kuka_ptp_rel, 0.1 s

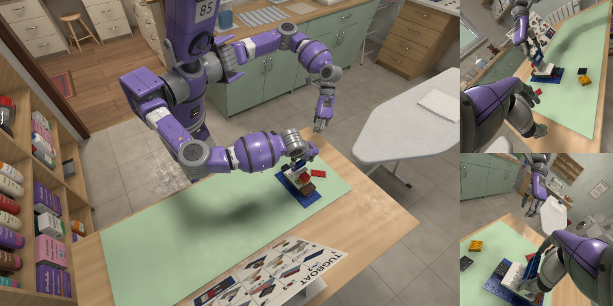R joints 109 12 -83 72 96 -59 -21, 547 107 1016, 0 0 -100, 21 98 0, 37, tips 15 12 124, 15 84 125, 6 45 63, -10 43 55. L joints 136 77 -120 97 120 -52 -46, 480 336 1001, 0 0 -100, -59 81 0, 46, tips 16 -16 124, 24 -77 126, 6 -77 125, -10 -41 66. Torso joints 452. Base. Camera 733 -429 1729, -45 42 -79, 71 71 -3

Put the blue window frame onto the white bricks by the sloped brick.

R: PTP_REL {A1 -0.85, A2 -0.03, A3 -0.14, A4 -0.13, A5 -0.53, A6 0.54, A7 -0.29}
R: GRIP(22.2)
